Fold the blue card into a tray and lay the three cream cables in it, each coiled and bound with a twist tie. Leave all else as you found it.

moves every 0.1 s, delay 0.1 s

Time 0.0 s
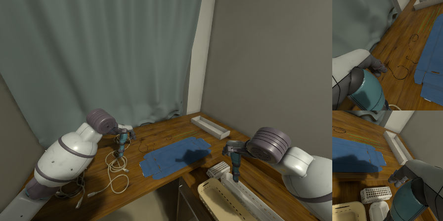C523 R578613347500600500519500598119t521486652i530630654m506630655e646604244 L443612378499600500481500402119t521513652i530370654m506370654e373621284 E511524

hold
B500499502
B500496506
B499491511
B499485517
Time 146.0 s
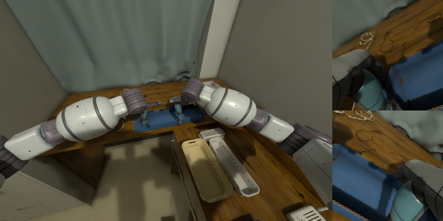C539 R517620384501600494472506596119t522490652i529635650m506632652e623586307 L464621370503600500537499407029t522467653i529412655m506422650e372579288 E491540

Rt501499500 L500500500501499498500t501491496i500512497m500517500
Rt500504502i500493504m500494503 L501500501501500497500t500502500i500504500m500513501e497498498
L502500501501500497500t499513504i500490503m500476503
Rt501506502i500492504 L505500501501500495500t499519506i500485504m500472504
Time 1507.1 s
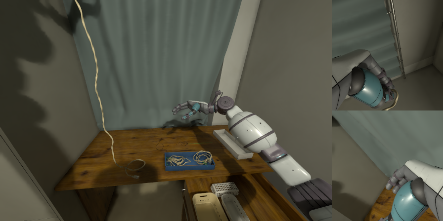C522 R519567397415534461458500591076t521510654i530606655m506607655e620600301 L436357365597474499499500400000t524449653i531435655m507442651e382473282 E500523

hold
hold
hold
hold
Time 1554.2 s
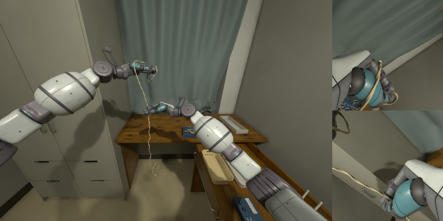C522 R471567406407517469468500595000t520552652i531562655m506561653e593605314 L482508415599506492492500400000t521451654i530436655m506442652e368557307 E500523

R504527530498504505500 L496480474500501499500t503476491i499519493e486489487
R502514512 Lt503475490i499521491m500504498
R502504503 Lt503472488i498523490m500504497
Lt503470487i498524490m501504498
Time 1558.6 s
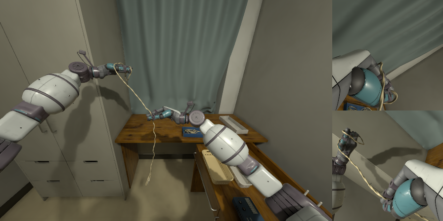C522 R478567388407511466466500594000t520552652i531562655m506561653e606612303 L443509431599505491491500400000t521450653i528435655m507443652e370560309 E500523

hold
hold
hold
hold
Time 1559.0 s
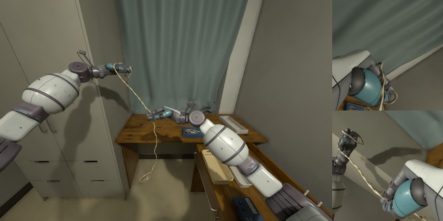C522 R478567388407511466466500594000t520552652i531562655m506561653e606612303 L443509431599505491491500400000t521450653i528435655m507443652e370560309 E500523

hold
hold
hold
R497494495501500496500 L487505504500500501500
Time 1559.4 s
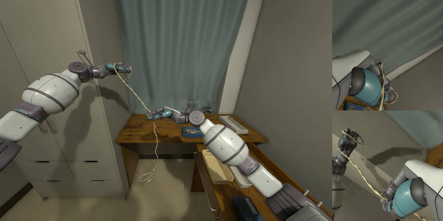C522 R478567388407511466466500594000t520552652i531562655m506561653e606612303 L443509431599505491491500400000t521450653i528435655m507443652e370560309 E500523

R493488490503500492500 L474511509500500503500
R491483488504500490500 L466514511500500503500
R493486488504500490500e511471510 L467514511500500503500e503493503
R504489488503500491500e516475505 L468511511500500503500e504490504
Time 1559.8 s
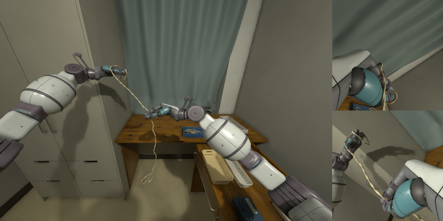C522 R475563385408522467466500594000t520552652i531562655m506561653e608605306 L432513434599508491491500400000t521450653i528435655m507443652e371559309 E500523

R514491488503500493500 L472506510500500503500e506489505
R514496492502500496500 L484504506e505494504
Le502497502
hold
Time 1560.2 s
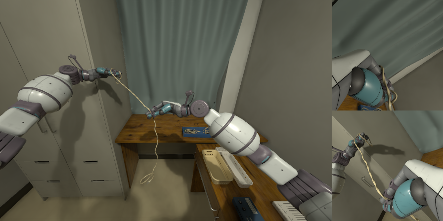C522 R479561381410531468467500594000t520552652i531562655m506561653e615597307 L423516438599511491491500400000t521450653i528435655m507443652e373556311 E500523

L498501501500500500500
L498500500
hold
hold
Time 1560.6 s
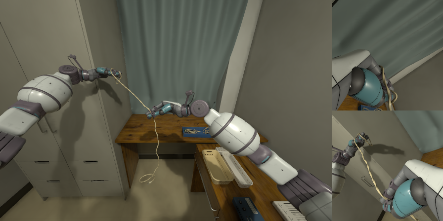C522 R479561381411531468466500594000t520552652i531562655m506561653e615597306 L423516437599511491491500400000t521450653i528435655m507443652e373556311 E500523

R501499500 L502499500
R501499500 L502499500
hold
hold
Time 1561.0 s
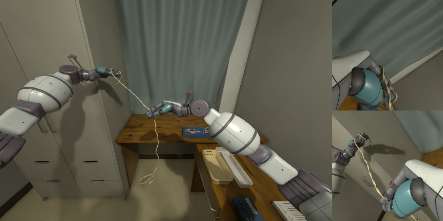C522 R479560381410531468466500594000t520552652i531562655m506561653e615597307 L423516437599511491491500400000t521450653i528435655m507443652e372556311 E500523

hold
hold
hold
hold
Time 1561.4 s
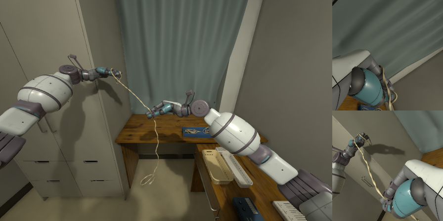C522 R479560381410531468466500594000t520552652i531562655m506561653e615597307 L423516437599511491491500400000t521450653i528435655m507443652e372556311 E500523

hold
hold
hold
hold
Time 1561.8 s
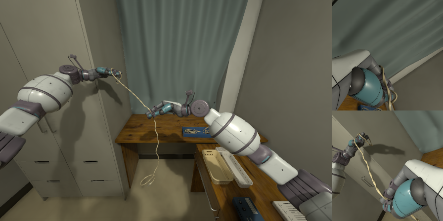C522 R479560381410531468466500594000t520552652i531562655m506561653e615597307 L423516437599511491491500400000t521450653i528435655m507443652e372556311 E500523

hold
hold
hold
hold
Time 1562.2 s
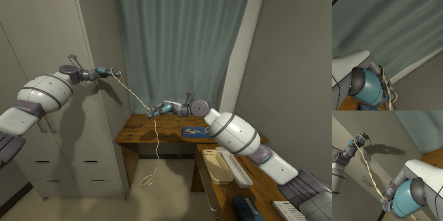C522 R479560381410531468466500594000t520552652i531562655m506561653e615597307 L423516437599511491491500400000t521450653i528435655m507443652e372556311 E500523

hold
hold
R493502509499500502500 L522498492500500499500
R486504517498500504500 L543496484
